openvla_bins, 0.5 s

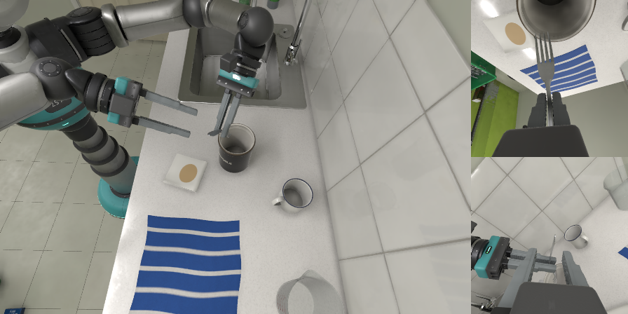R -96 -70 467, 90 26 34, -36 89 28, 36. L -34 -63 552, -33 86 39, 90 41 -14, 8. Camera 698, 7 -47 -88

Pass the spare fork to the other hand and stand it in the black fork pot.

165 142 144 128 128 128 90 128 128 128 128 128 128 0
